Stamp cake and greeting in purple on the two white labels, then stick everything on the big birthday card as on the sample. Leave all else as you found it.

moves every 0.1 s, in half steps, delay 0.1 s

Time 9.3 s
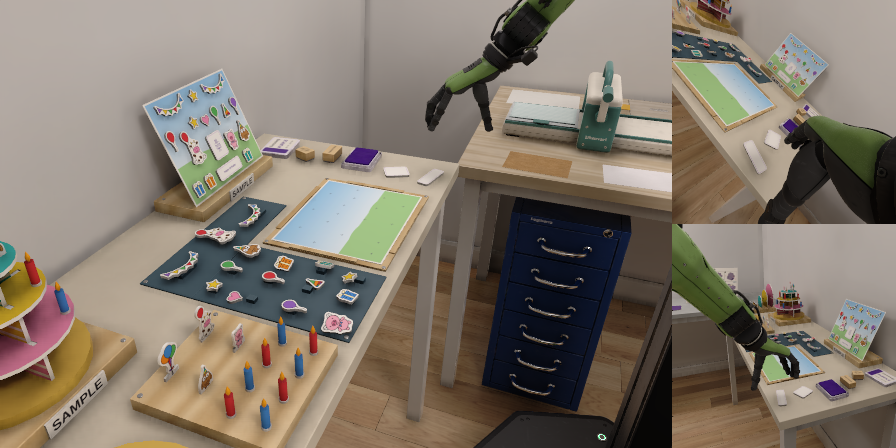C530 R562603528500600500400500507096t515488623i521606624m504606625r487607622e636503544

hold
B500500506
B500500521
B500500540
R496498498 B500500552
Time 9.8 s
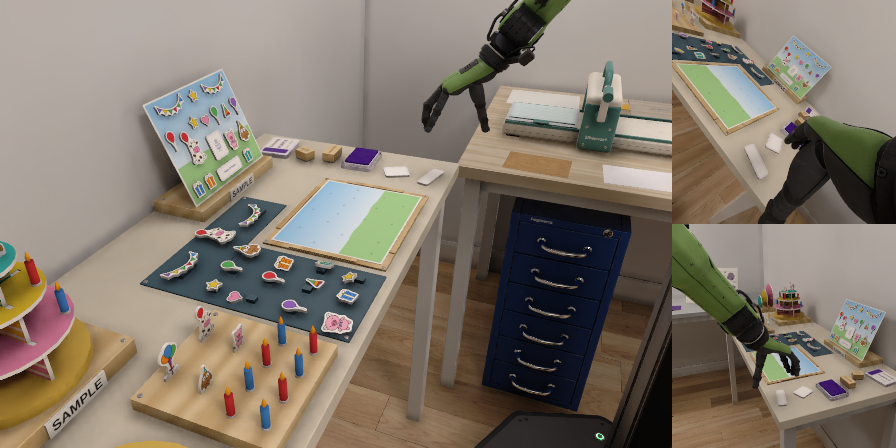C530 R559603526500600500400500504096t515488623i521606624m504606625r487607622e633503544

B500500553
B500500543
R502500500 B500500524
hold
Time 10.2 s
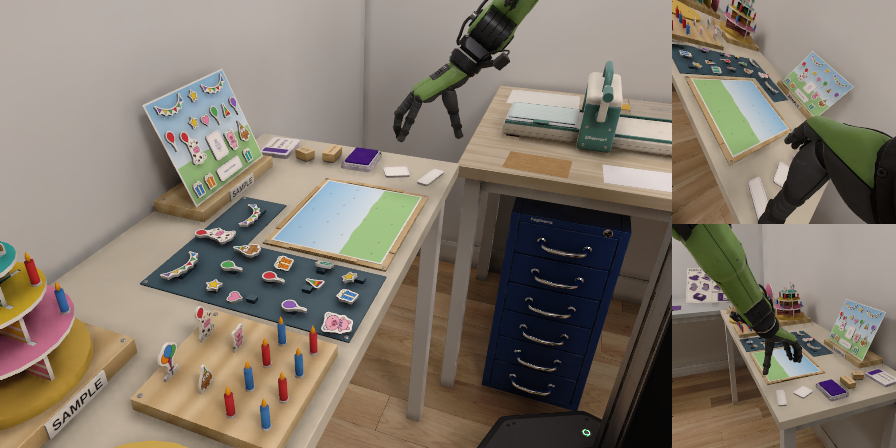C530 R544603515500600500401500490096t515488623i521606624m504606625r487607622e615503544

R504502502
hold
hold
hold
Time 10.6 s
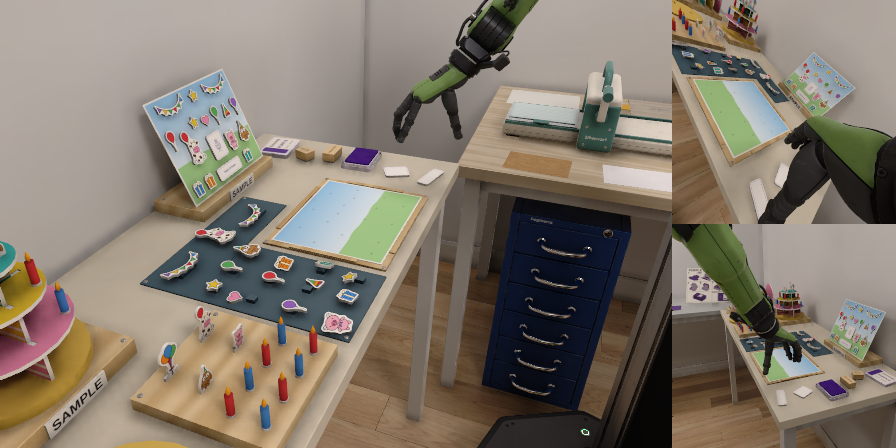C530 R545603515500600500401500489096t515488623i521606624m504606625r487607622e614503544

hold
hold
R486492519502496498500
R467486541502494498500
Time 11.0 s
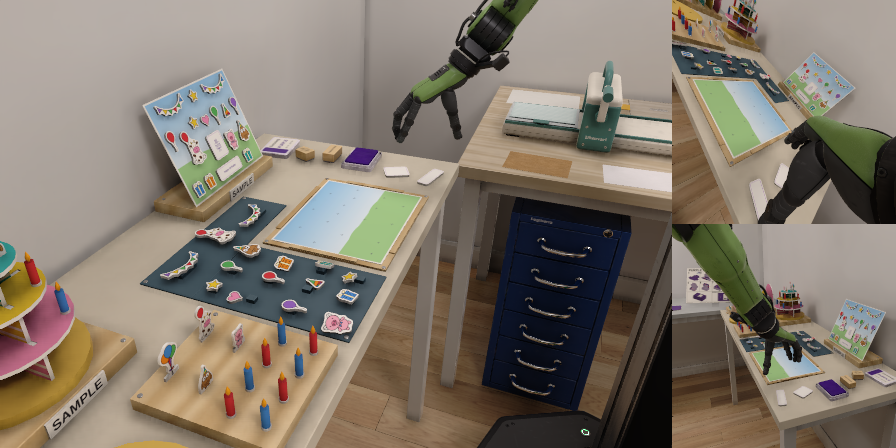C530 R544603515500600500401500489096t515488623i521606624m504606625r487607622e614503544

R449478559504490496500
R440472570505488494500
R435466573507488493500
R435462575507488493500
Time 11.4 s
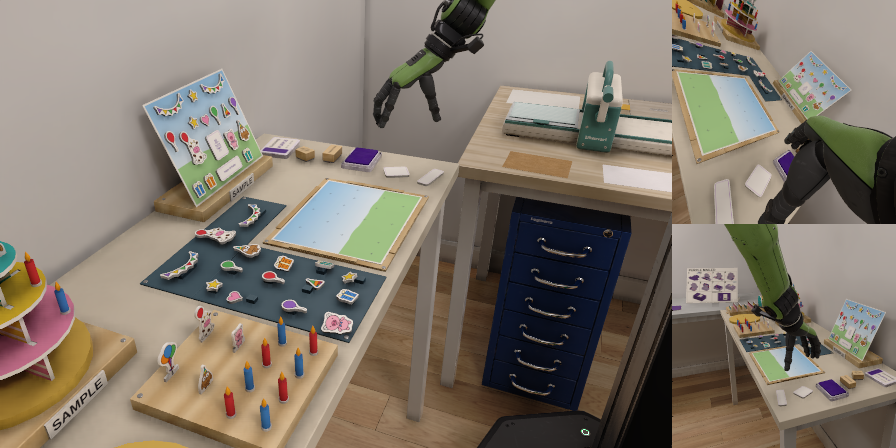C530 R534598528503600503402503482096t515488623i521606624m504606625r487607622e600492546

R435460573507488493500
R435456573507490493500
R438454572509490493500
R444454566509490491500
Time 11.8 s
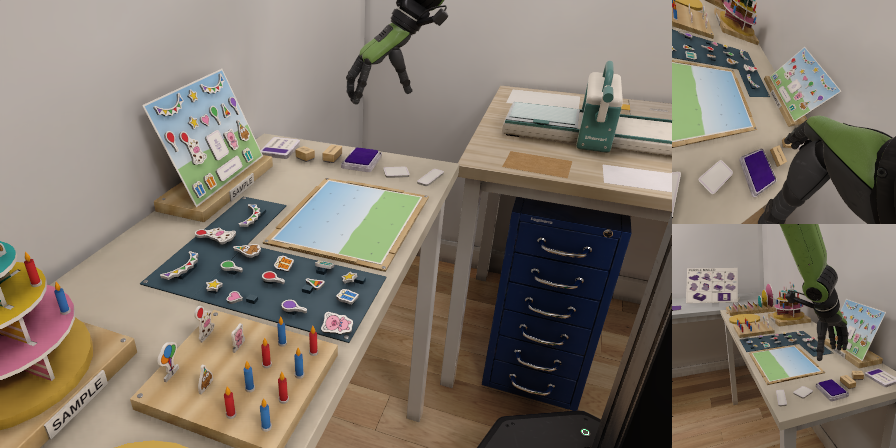C530 R520589544508599508404510474096t515488623i521606624m504606625r487607622e582481544

R454460553507492493500
R468468539507494495500
R484482520
R495494508
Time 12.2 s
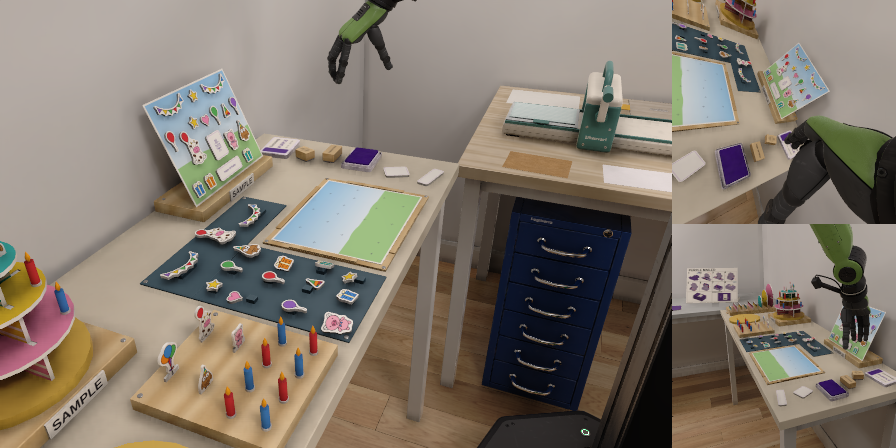C530 R512582555512598514406516469096t515488623i521606624m504606625r487607622e571475540

hold
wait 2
Rr500499500
Ri501500500m501500500r500480501
Ri502500500m502500500r501448487
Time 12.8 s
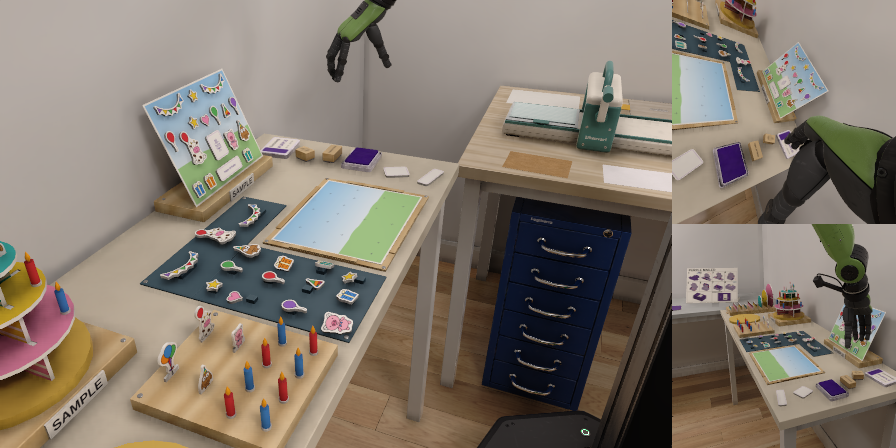C530 R511581555512598514406516469096t515488623i521606624m504606625r487606622e570475539

Ri502500500r502438457
Rr502460447
Rr502487462
Rr501498487
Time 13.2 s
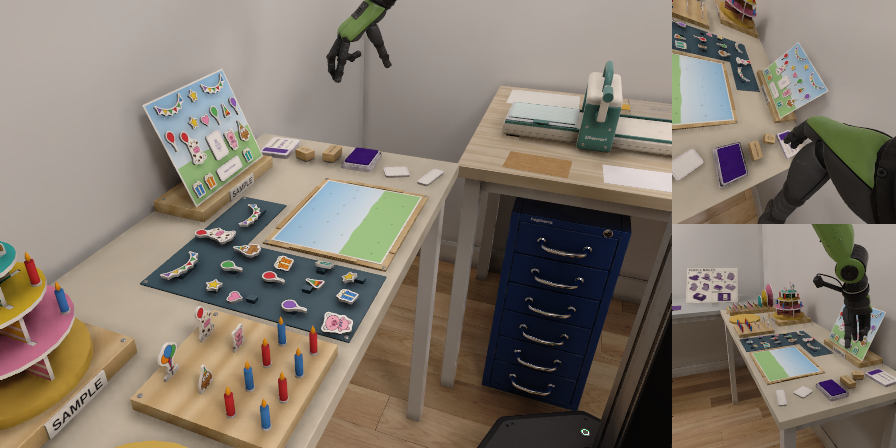C530 R511581555512598514406516469096t515488623i523606624m506606625r489541582e570475539

Rr500500495
B500500501
B500500510
B500500527
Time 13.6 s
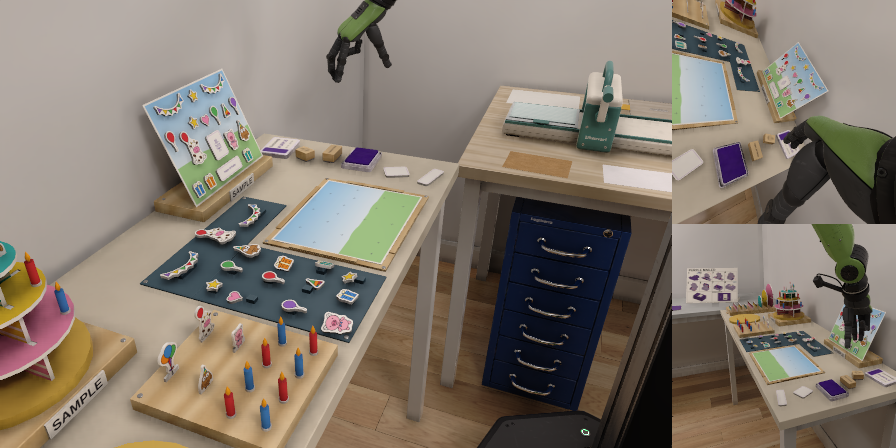C530 R511581555512598514406516469096t515488623i523606624m506606625r490540567e570475539

R496498496 B500500545
B500500558
B500500564
B500500564
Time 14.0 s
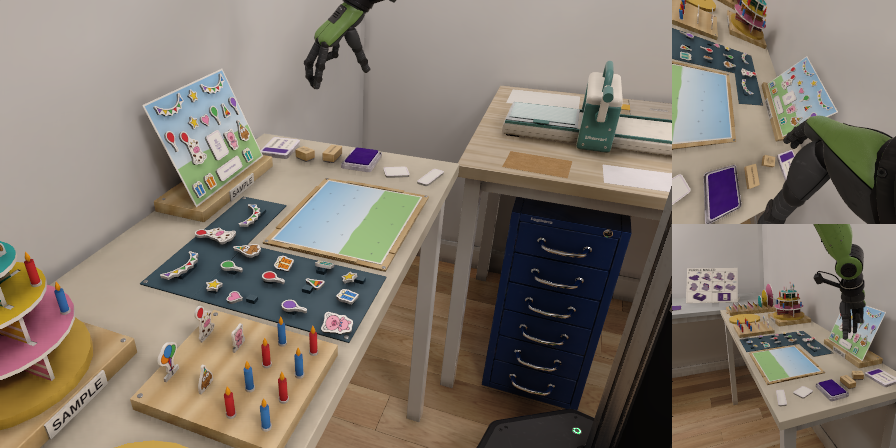C530 R497581541510598515410516459096t515488623i523606624m506606625r490540566e557475532

B500500555
B500500541
B500500523
R502500502 B503500503
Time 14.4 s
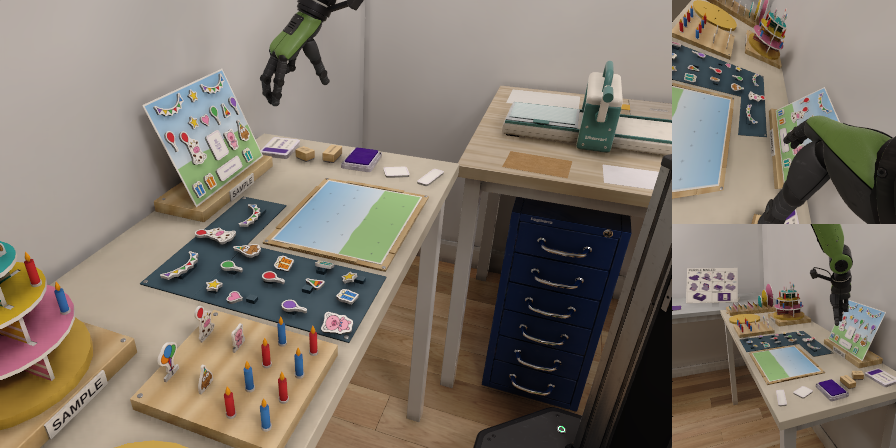C530 R479581518508598517418516445096t515488623i523606624m506606625r490540566e540475519

R504500504 B513500481
B527499461
R498502502 B539498446
R494504501 B545498438
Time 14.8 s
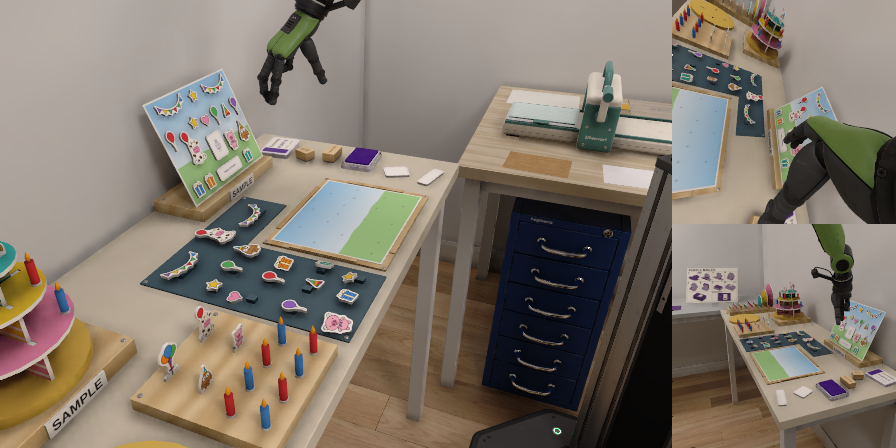C530 R479581522508598516416516448096t515488623i523606624m506606625r490540566e539475520

B545498440
B540498446
B529499460
R504498498 B515499479
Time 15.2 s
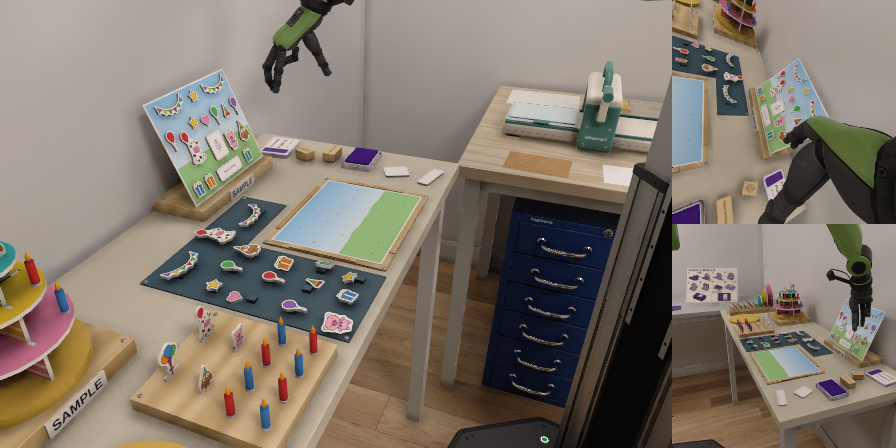C530 R480582541511598515408516463096t515488623i523606624m506606625r490540566e540475529

hold
R503496494
hold
hold
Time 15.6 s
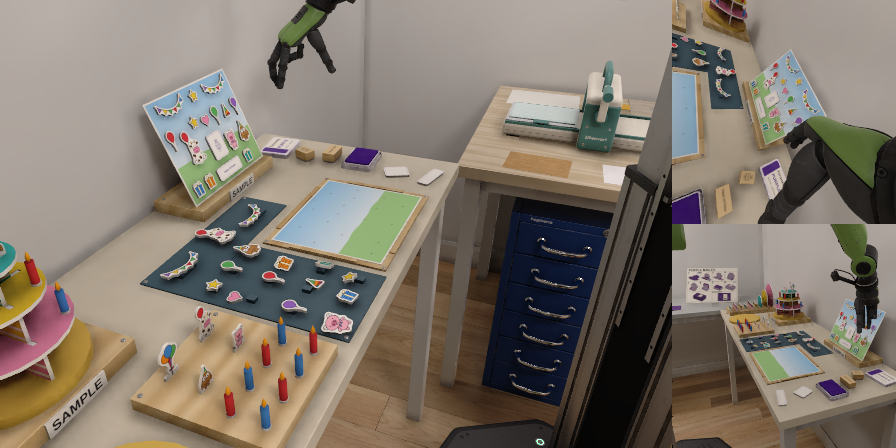C530 R481581545512598514407516467096t515488623i523606624m506606625r490540566e541475530

hold
hold
hold
hold
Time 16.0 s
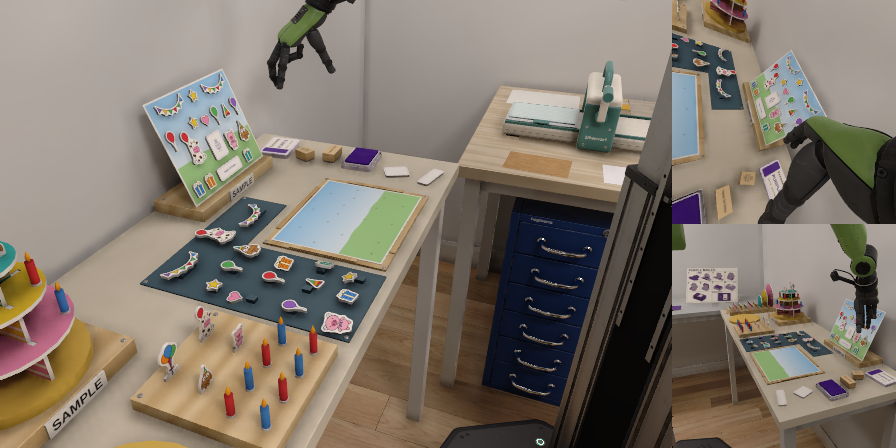C530 R481582544512598514407516467096t515488623i523606624m506606625r490540566e540475530

R510508501501508506500t500505501i500491501m500494500
R517518506503516512500t500512501i500485501m500488500
R527524509504522519500t500512501i501486500m500488500
R529526507506526523500t500513500i501489500m500488500
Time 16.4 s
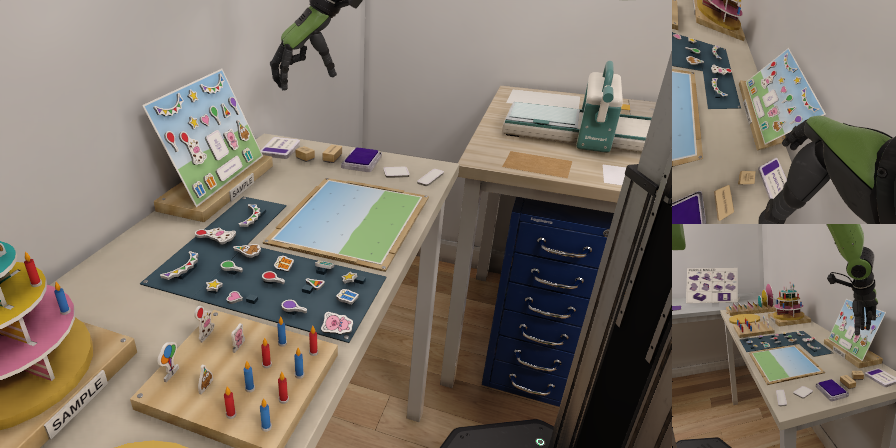C530 R483583545508599515405512472090t515494624i523596626m506600625r490540566e544476532

R532528504505530525500t500512500i500490500m500488500
R528528503506530523500t500511500i500494500m500489500
R526530503506530521500t500505500i500496500m500495500
R520532502508532519500t499500500i500499500m501500500
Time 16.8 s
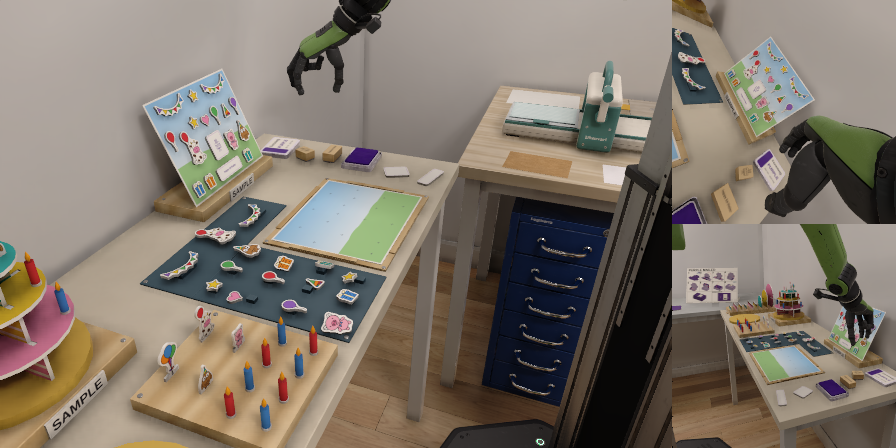C530 R488589546495598518400497493060t515509624i524583625m506585625r490540566e562487537

R516534500508534517500t500506500i500496500m500497500r500500499
R510536499506534515500t500502500i500499500m500498500r501500500
R502540498505536511500t501506500i500497500m500496500r500500499
R494542497505538507500t500499500i500501500m500499500r500500501
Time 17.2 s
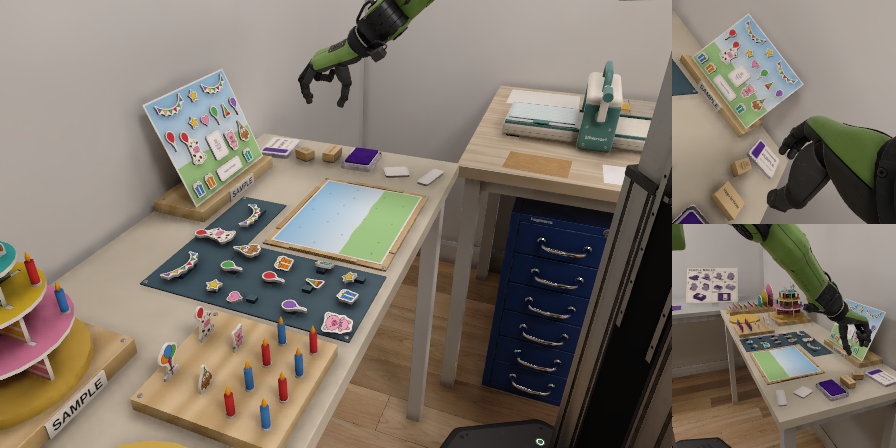C530 R492596547489596525403484516052t515514624i524580625m506581625r490540566e578506535

R484544496504538500500
R478542496502536496500m500501500
R474540497499536494500
R472536499497538490500
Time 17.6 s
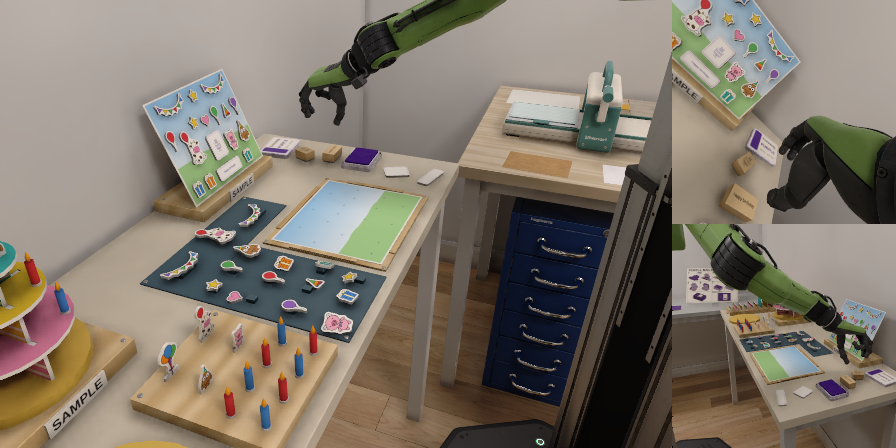C530 R490605546495595530411482542052t515513624i524580625m506580625r490540567e581530524

R472532501495536487500
R474526501493532487500
R482518502493526489500
R488512501495518493500
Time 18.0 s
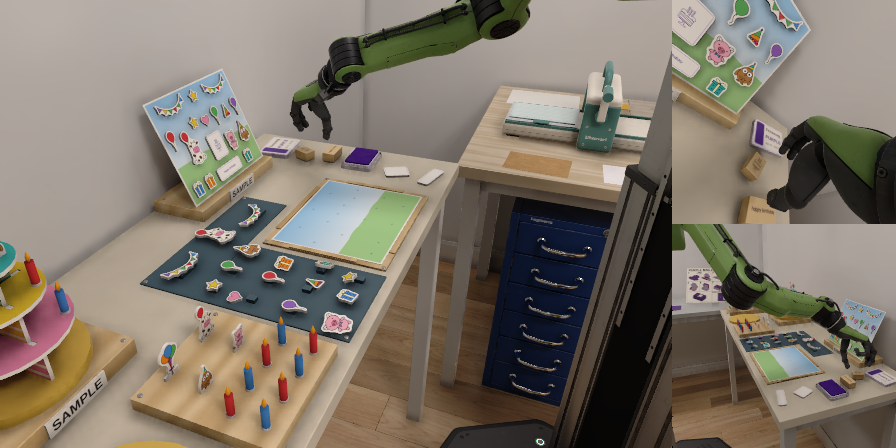C530 R485613546510596526424491564053t515513624i524581625m506581625r490540567e569543511

R494506499
R498500500498502498500
hold
R500498500500500500500
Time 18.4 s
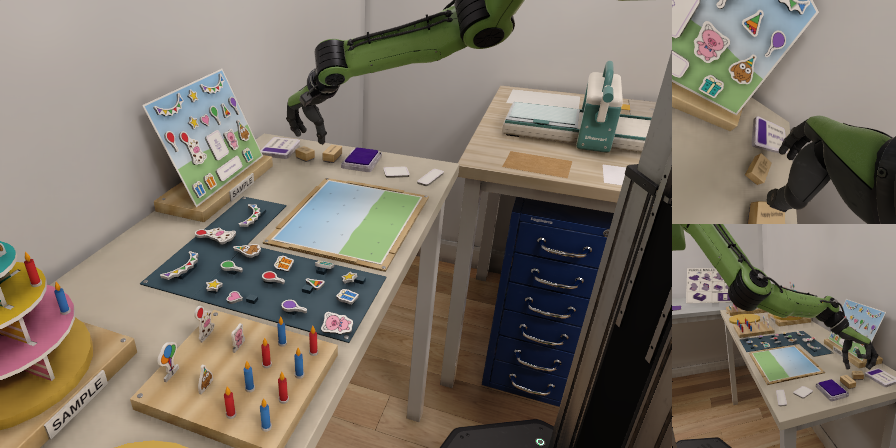C530 R483615546516596523429495570053t515513624i524581625m506581625r490540567e563545508

R500500500
R491502495498500500500
R481508488496502500500
R481514488494502501500
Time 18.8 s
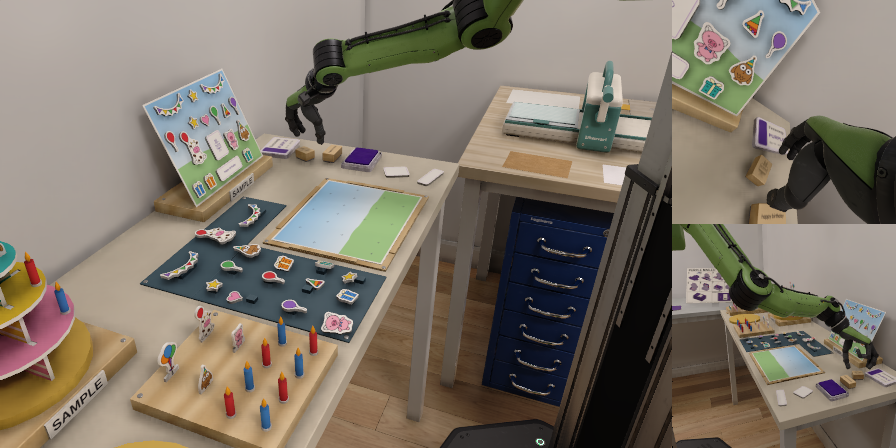C530 R482615545516596522429496570053t515513624i524581625m506581625r490540567e562546507

R487520492
R494526495496500500500
R498530500496500500500
R500528500496498500500
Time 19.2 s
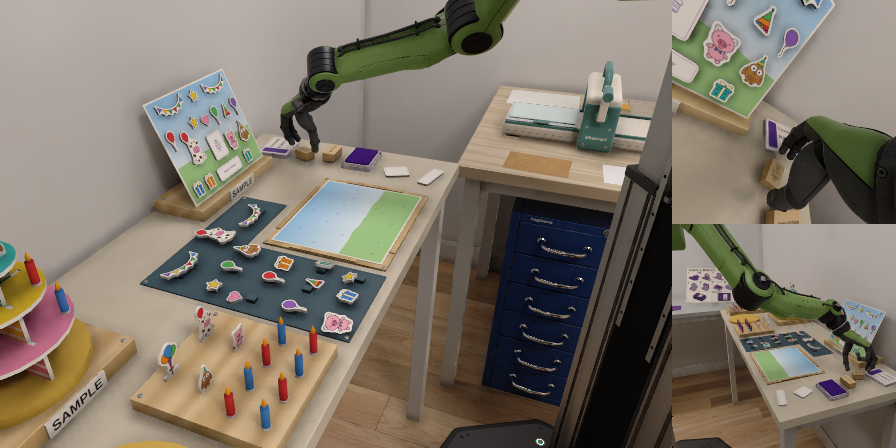C530 R479620543516597518430498571053t515513624i524581625m506581625r490540567e558547504

R500522500
R500514500498500500500
R500506500
hold
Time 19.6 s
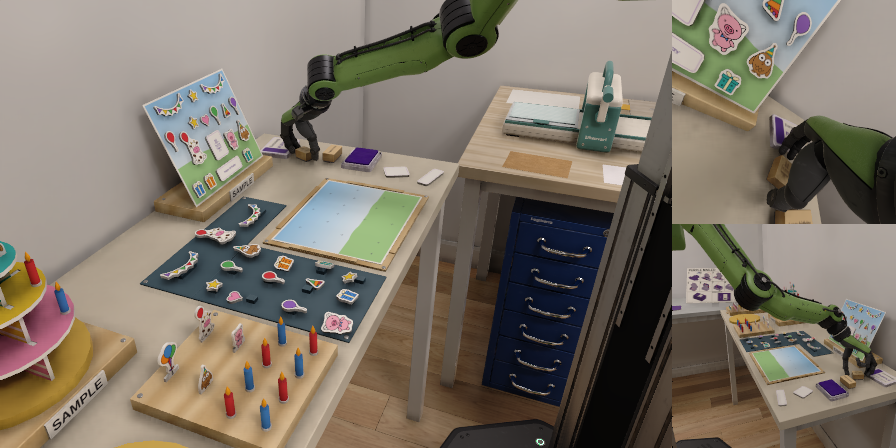C530 R479624543516597516429500571053t515513624i524581625m506581625r490540567e556548502

hold
R500500500
hold
Rt500504500i500496500m500496500
Rt500505500i500495500m500495500
Rt500505500i500495500m500495500
Rt500504500i500495500m500495500
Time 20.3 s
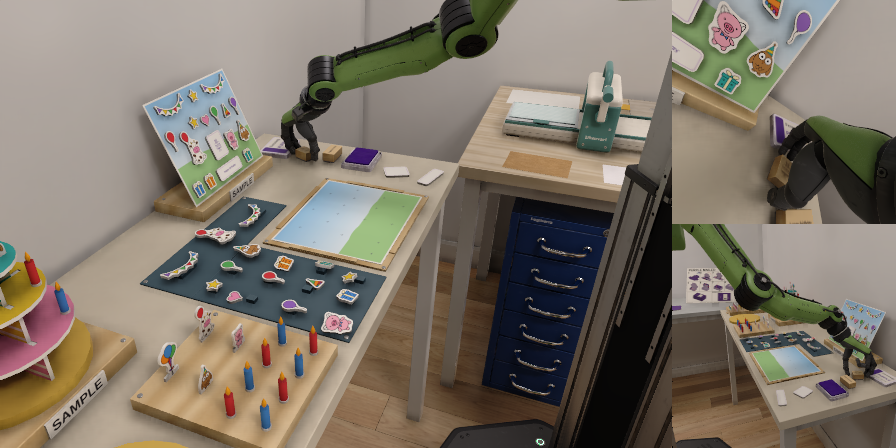C530 R479624544516597516429500571047t515516624i524577625m506578625r490540567e556548502

Rt500504500i500495500m500495500
Rt500504500i500495500m500495500
Rt500504500i500495500m500495500
Rt500504500i500495500m500495500
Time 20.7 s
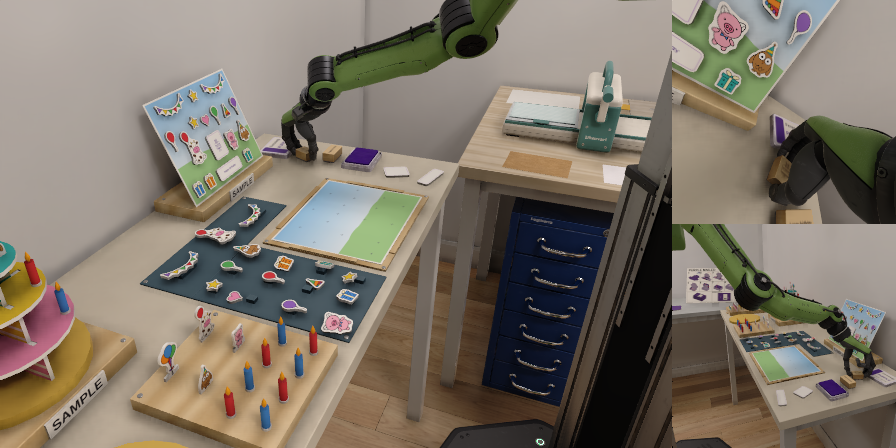C530 R479624543516597516429500571036t515521625i524571625m506572625r490540567e556548502

Rt500501500i500499500m500499500
Rt501512498i499496499m500495498r500500498
Rt502523494i499491497m500491496r500500497
Rt503529491i498486496m500487495r500500497
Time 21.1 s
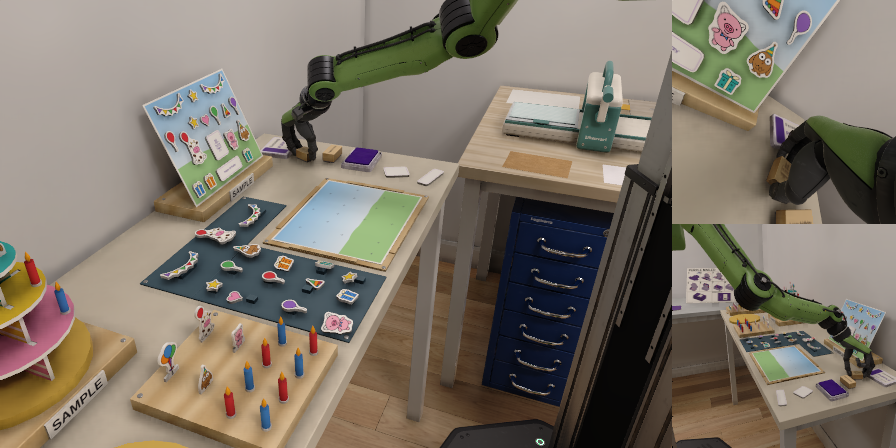C530 R479624543516597516429500571032t515522625i524569625m506569625r490540566e555548502

Rt502528491r500500497
Rt502528491i498485496m499485495r500500497
Rr500500497
Rr500500497
hold
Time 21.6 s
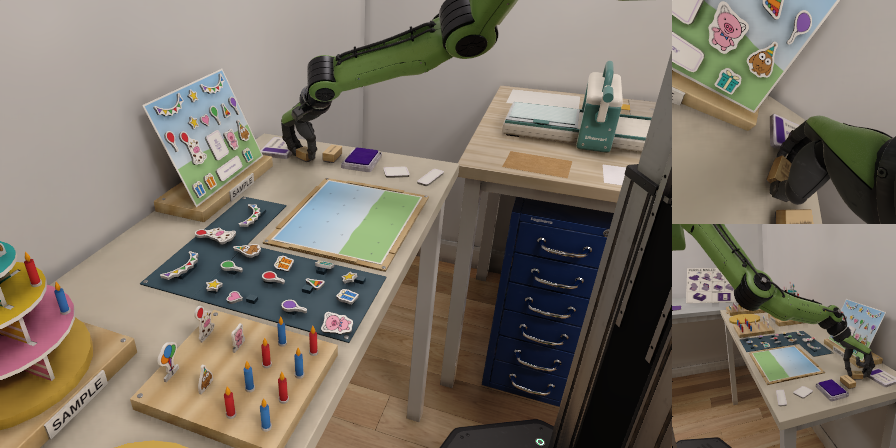C530 R479624543516597516429500571031t515523624i523569625m506569625r490540561e555548502

R500498500m500486495r500501497
R500492500
R502484498502500500500
R504474498504500500500r500501498
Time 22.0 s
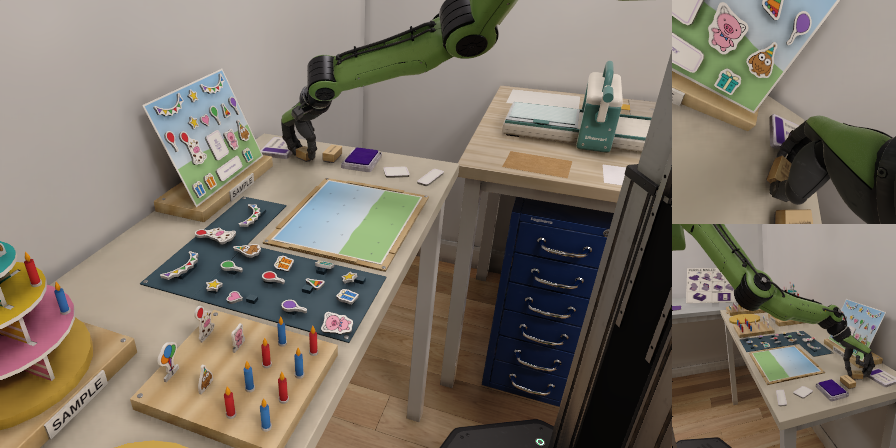C530 R479624543516597516429500571031t515523624i523569625m507569625r490541558e556548502

R508470499504500500500
R532466500508496503500
R563466499509492505500
R589476498507488507500
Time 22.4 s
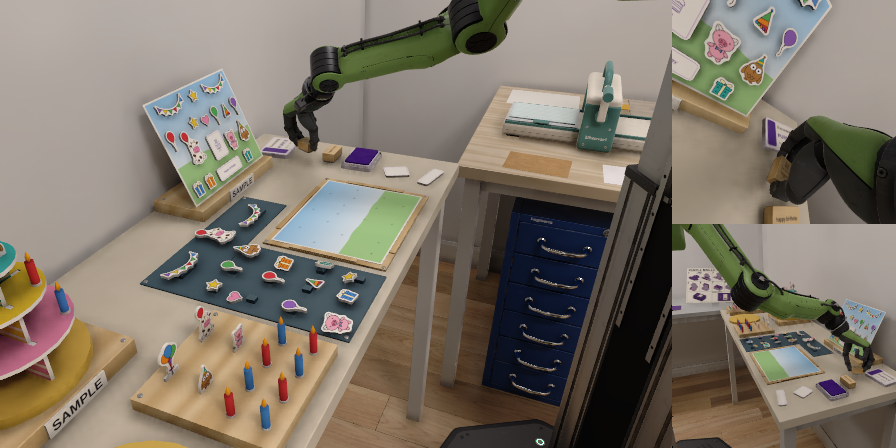C530 R482618543515597520429496570031t515523624i523569625m507569625r490542556e562547506

R601488497504486504500
R603496497500484502500
R597500499496484500500
R581502499494488497500
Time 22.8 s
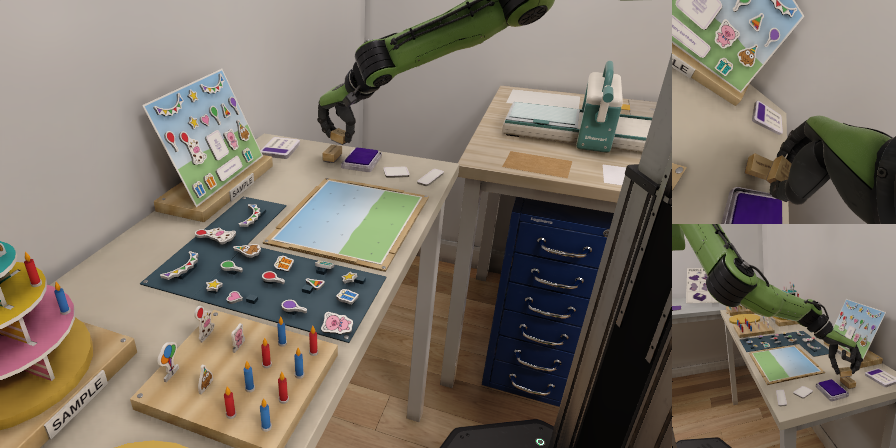C530 R502614544509596525422491562031t515523624i523569625m507569625r490542556e583536519

R561502497494492497500
R535500496496496498500
hold
R502502498
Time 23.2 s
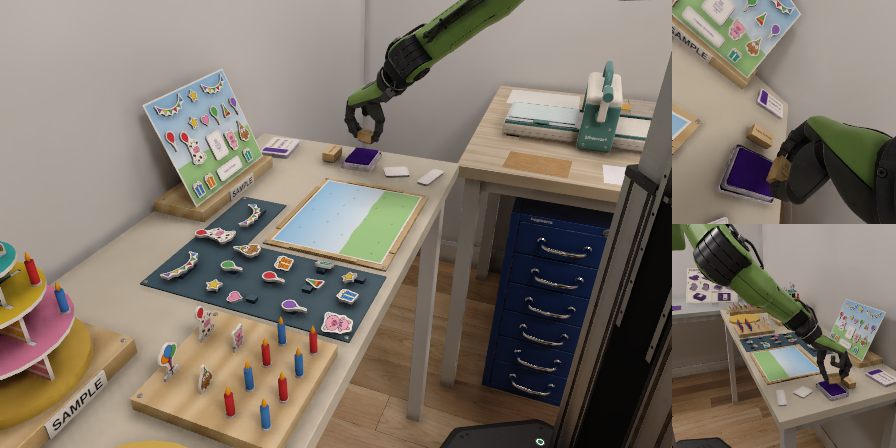C530 R515614543509597522418494557031t515523624i523569625m507569625r490542556e590524527

hold
hold
R502500500
R496502496
R487504490
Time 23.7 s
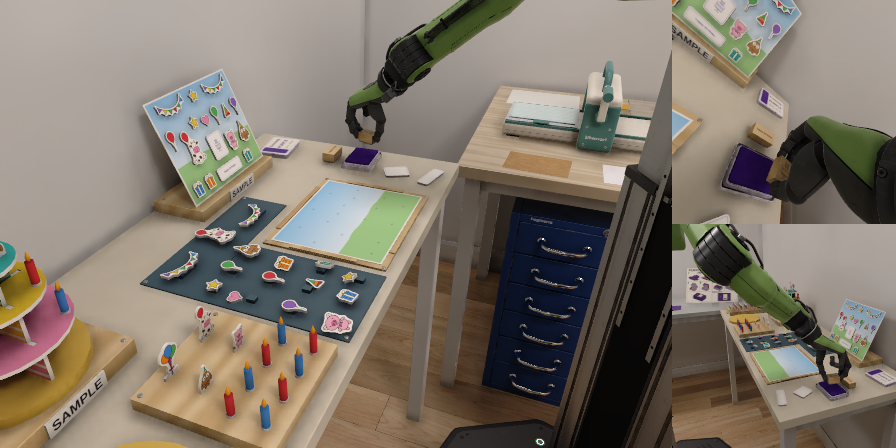C530 R515614543509597522418494557031t515523624i523569625m507569625r490542556e590524526

R481508488
R485514490
R493520493498500498500
R496520498
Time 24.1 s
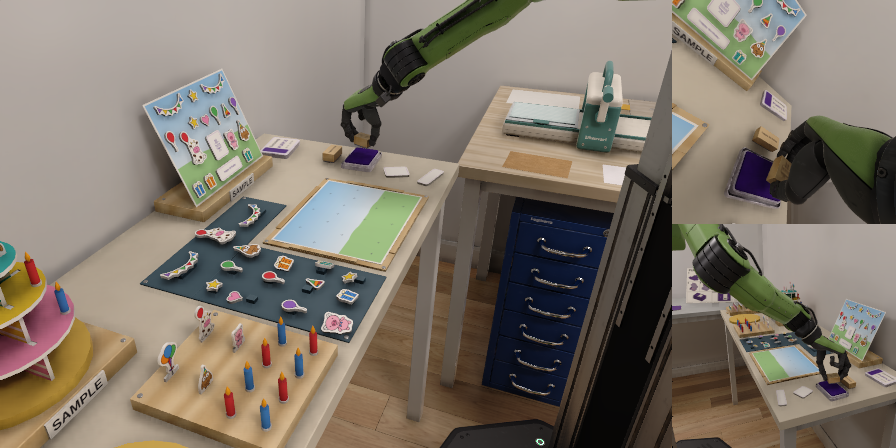C530 R512616541509597522418495557031t515523624i523569625m507569625r490542556e590529523

R498518500
R500516500498498500500
R500512500
R500510500
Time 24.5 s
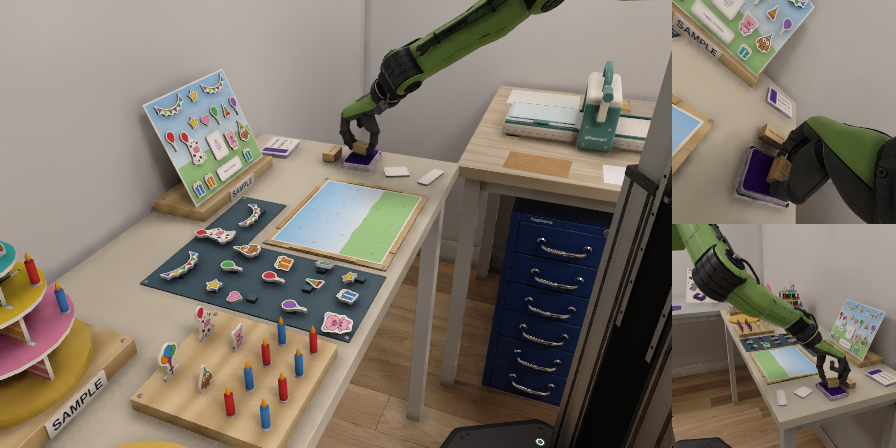C530 R512620541510597521418496557031t515523624i523569625m507569625r490542556e590533520

R500510500
hold
hold
hold
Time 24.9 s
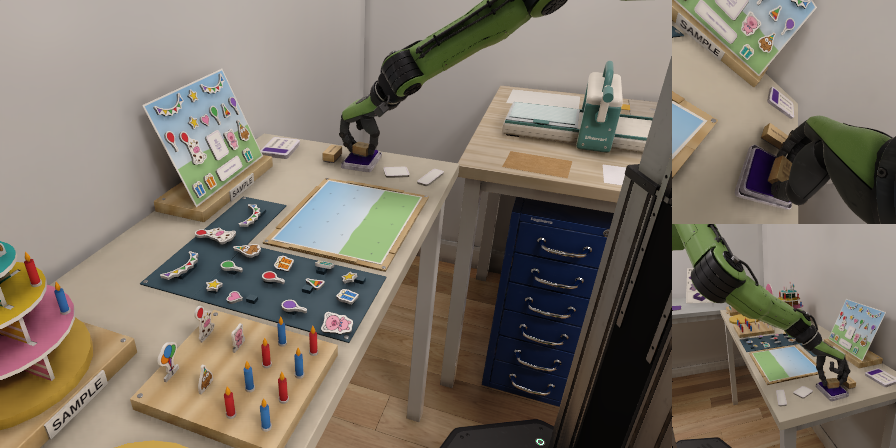C530 R511621540510597521418496556030t513524624i523569625m507569625r490542556e590534520

hold
hold
Rt505528491i499486496m499484494r500501500
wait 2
R502504502e500500496
R502490502e500486496
R500472504e500468498
R500454502500500500500e500456502
R500450500e500454502
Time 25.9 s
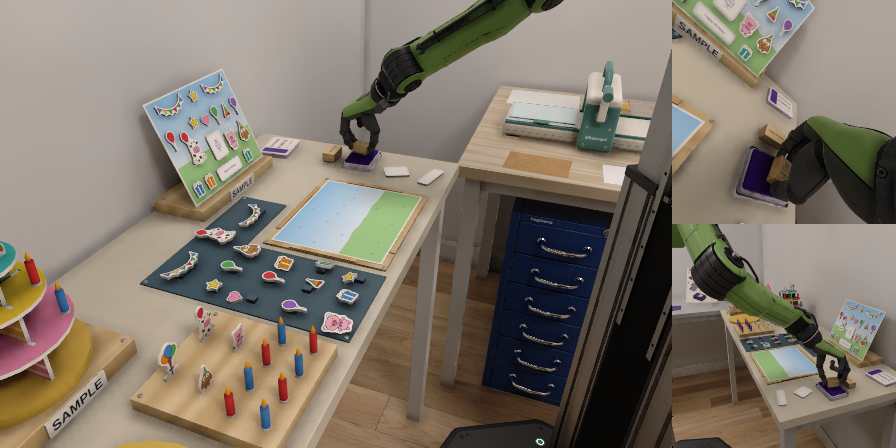C530 R512618541510597521418496557031t515524624i524569625m507569625r490543556e590531520

R500458500e498460496
R498476500e499476494
hold
hold
